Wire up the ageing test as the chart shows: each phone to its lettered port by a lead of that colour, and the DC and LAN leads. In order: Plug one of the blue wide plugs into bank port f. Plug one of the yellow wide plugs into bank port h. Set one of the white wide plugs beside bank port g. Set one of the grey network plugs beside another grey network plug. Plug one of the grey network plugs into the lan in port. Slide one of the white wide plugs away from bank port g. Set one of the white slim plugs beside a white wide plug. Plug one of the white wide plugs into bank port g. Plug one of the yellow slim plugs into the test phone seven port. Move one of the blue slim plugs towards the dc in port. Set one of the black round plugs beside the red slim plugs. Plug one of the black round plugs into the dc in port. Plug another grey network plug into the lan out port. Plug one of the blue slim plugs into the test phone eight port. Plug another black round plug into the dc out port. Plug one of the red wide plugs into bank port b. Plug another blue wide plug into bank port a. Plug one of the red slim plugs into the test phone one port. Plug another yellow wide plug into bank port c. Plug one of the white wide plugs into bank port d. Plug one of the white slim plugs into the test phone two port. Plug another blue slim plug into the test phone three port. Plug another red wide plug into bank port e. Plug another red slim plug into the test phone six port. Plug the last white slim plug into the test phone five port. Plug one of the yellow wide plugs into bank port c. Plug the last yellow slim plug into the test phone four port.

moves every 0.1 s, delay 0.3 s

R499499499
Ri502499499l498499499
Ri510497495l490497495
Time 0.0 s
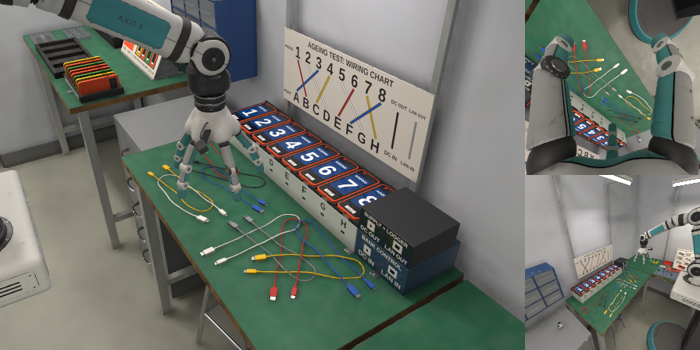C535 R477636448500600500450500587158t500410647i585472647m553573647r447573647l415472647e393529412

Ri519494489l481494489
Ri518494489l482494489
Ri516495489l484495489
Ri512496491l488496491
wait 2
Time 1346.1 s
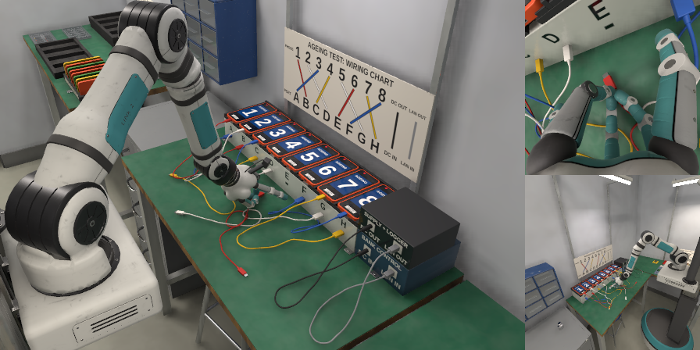C535 R495708527542577549451564441002t500493644i595469642m508507645r493507645l406469642e453567458

R514490499501516498500t500504500m494494501r506494500
R511492498501514498500t500505500m493493499r506493498
R508494499500511499500t500506499m493493497
R505496498500506499500m495495497r505495497
Rt500509494i497501502m493492495r508492495l501500501
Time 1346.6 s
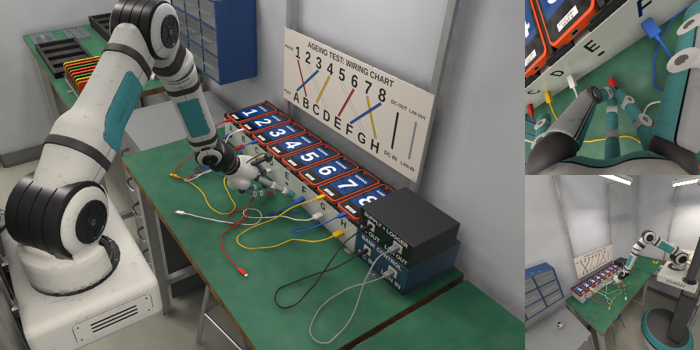C535 R501702528555575537438566458000t500494648i613463629m507507650r494507651l388464629e449566458

Rt500511493i494502505m491490494r509490494l504501503
R500499499t500511493i494502505l506502505
Ri494502505l506502505
Ri494502505r509490494l506502504
Ri494502505l506502504
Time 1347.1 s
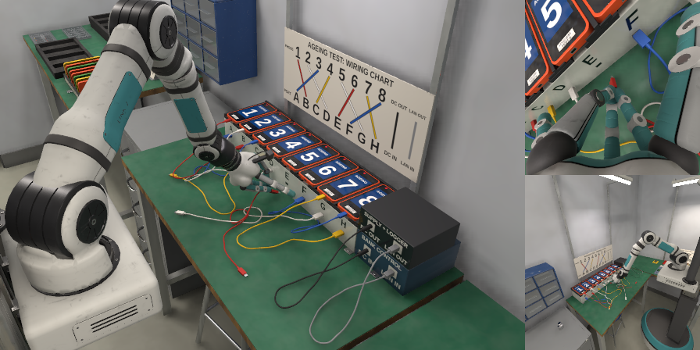C535 R504701527559574531435567465000t500495648i610464632m506505651r494506651l389464630e449566459

Ri494502504l506502504
Rt500502498m496498498r504498498l501500501
Rt500501498i503499498l497499499
Ri508498494l494498497
Rt500504497i509497493m495498498r505497497l494498496
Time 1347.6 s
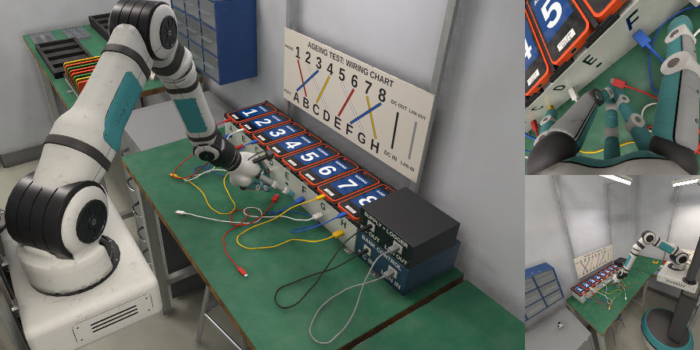C535 R504701527559574531435567465000t500495648i601467639m506504651r494504651l398467637e449566459

Rt500506497i505498496m495498498r506497497l497499498
Rt500506497i502499499r506496497l500500499
Ri498501501l502501501
Rt500505497i498501502l502501502
hold
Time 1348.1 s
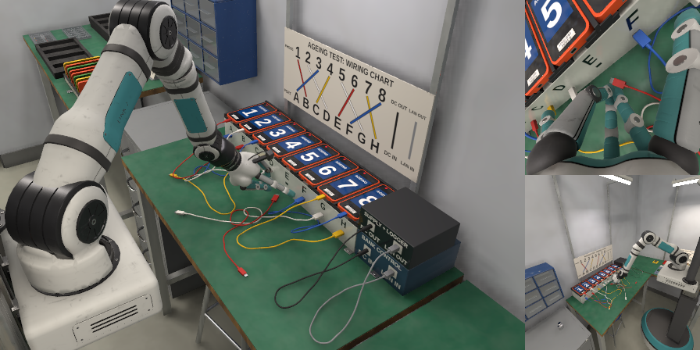C535 R504701527559574531435567465000t500492648i608464633m505503650r493504650l392465633e449566459

Ri499500501l501500501
Ri500500499
Rt500505497i501500499
Ri499500500l502500501
Ri497501502r505496497l502501501
Ri496501503l502501502
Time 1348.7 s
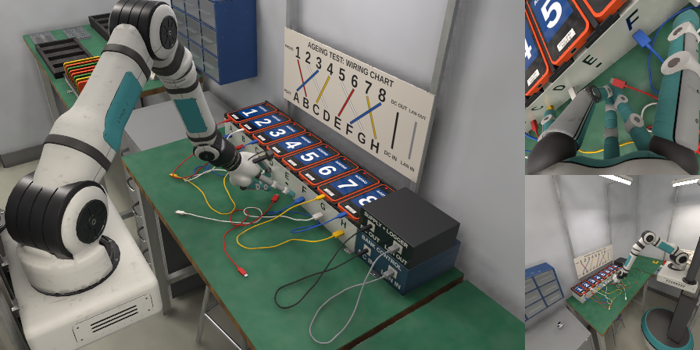C535 R504701527559574531435567465000t500492648i606466635m505503650r493504650l394466635e449566459

R501499498t500505497i497501502m495499498l502501501
R502500497
R503501495500499501500t500501498i502499499m497502499r503499499l498499498
R503502494t500500498i507498495m499504498r502501498l492497494
R503502494500498501500t500495499i509497493m499505496r498505497l492497494
R503503494t500498499i507498494m501506497r498506499l493498494
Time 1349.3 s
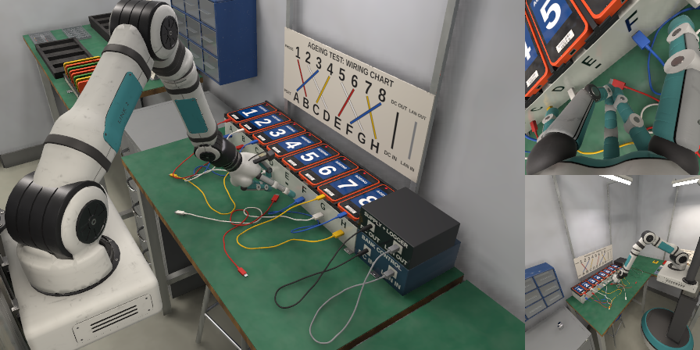C535 R504701527559574531435567465000t500492648i602467637m505502650r493503650l398467638e449567459

R504502494500498501500t500495500m503509499r497508500l495499496
R504502494t500499500m502506500r500503499
R504502494499499501500t500496500m503506500r499503498
R503503494499498501500t500498500i501500499m502503500r500502498
R503502495t500495500m503504500r498505499
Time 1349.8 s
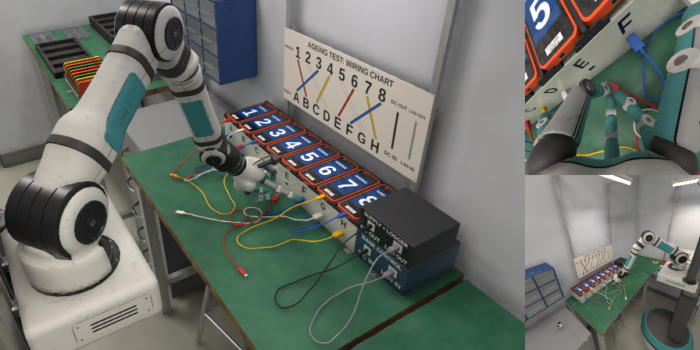C535 R506703524557576533435566462010t500487646i612464630m507510647r490510648l387464629e452567458

R504503495500499500500t500497500m502502500r499503500
R503505495500499500500t500495500m503504500r497505500
R502507496t500494500m504505500r496506500
R501507498
R500506499
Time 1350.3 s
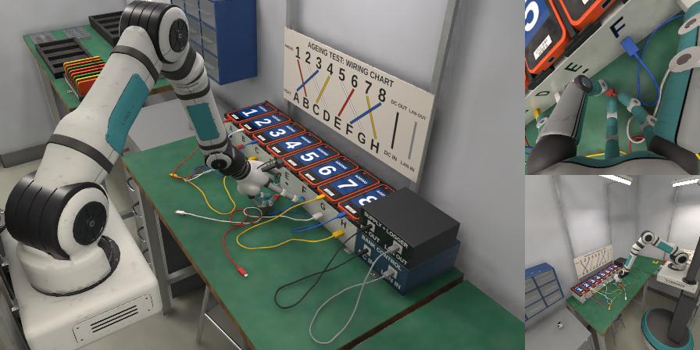C535 R508705522555576533435564460019t500482646i613464629m510515647r489513646l387464629e454567457

R498504500m501501500r500501500
R495503502
R492501503
R490499504
R489499504r500500501
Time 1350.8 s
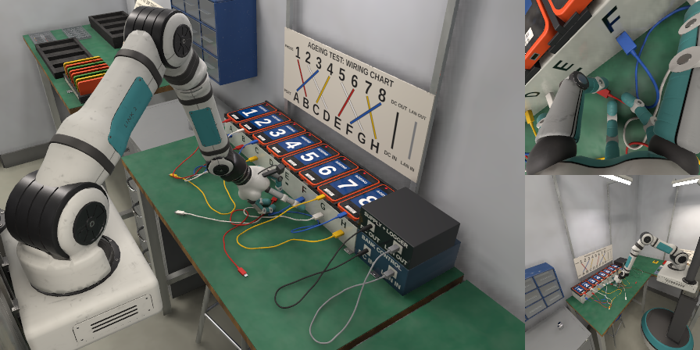C535 R508709522555576533435564460031t500477646i613464629m513519646r486519646l387464629e455570459

R489499504
R489499502
R489499501
R490499501m499501501r500501500
R491499501
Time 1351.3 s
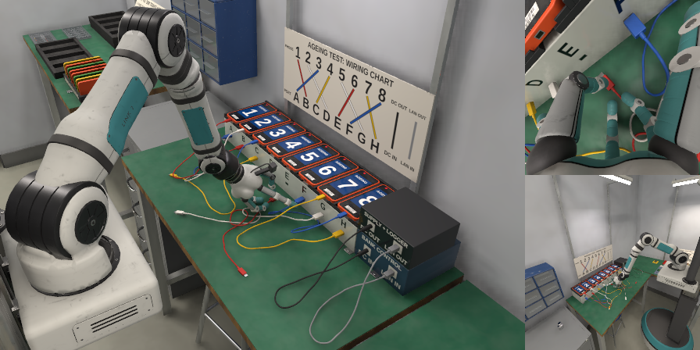C535 R503710525555576533435564460030t500477646i613464629m514518646r487518646l387464629e452570460

R495499499
hold
R500499498m500502500
hold
R500499498
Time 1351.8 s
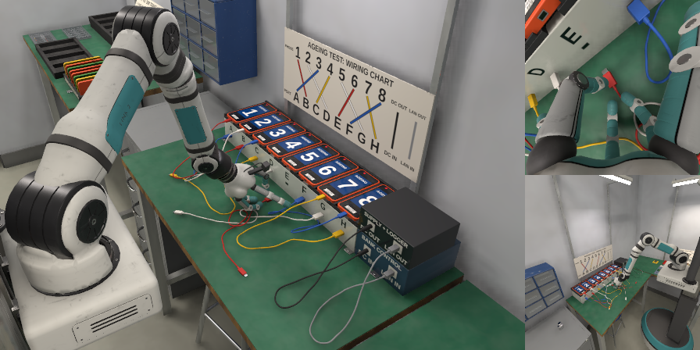C535 R499709525555576533435564460030t500477646i613464629m513518647r487518646l387464629e449570461

hold
Rm500503501
Rm501503501
hold
hold
R502499500500499500500t500501500m500500501r500499500
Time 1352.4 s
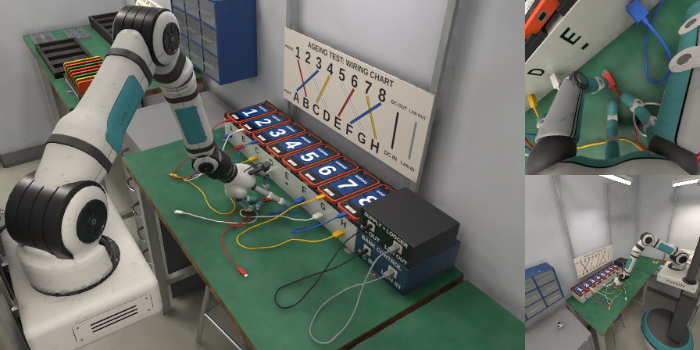C535 R499709525555576533435564460030t500477646i613464629m513518646r487518646l387464629e449570461

R505500501500498500500t500502499i499500501m499498499r501498499l501500501
R508501502500497500500t500505498i495501504m497495498r503496498l503501503
R509501503500496500500i494502505l507502506
R507501503t500505498i494502505m497496498r503496498l508502506
R504500501501499500500t500501499i494502505m499499499r501499499l507502505
R501500500t500496502i505498496m501502502r498503502l494498495
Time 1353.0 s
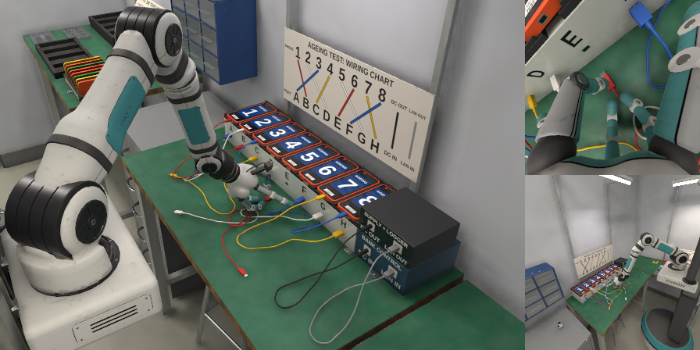C535 R500710526554577534436564458027t500478646i613464629m512517646r487517646l387464629e451571461

R500500499t500499503m500500502r500500502
R499501498
R499502498t500503501m499498501r501499502
R499503498t500505500i501500499m498498501r502499501
R499503498t500505500r502499501
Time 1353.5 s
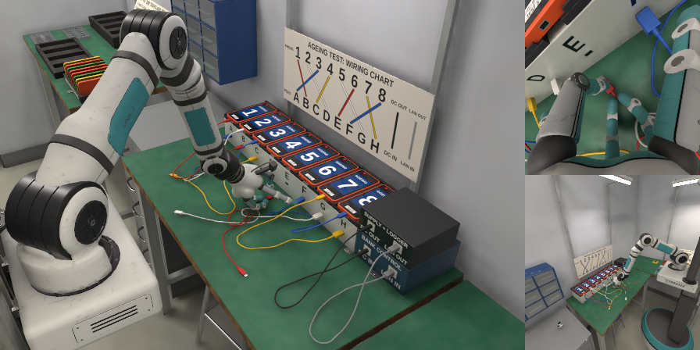C535 R503710527553577536437564457020t500480646i610464631m510514645r490514645l390464631e452572461

R499503498t500505500m498499501r502499501
R499503498t500502499m499501500r500502501
R499503498t500505497i500501500m497499499r502500499l501500501
R499503498t500507496i496501503m495497498r504498498l505502504
R499502498i494502505r504499499l507502506
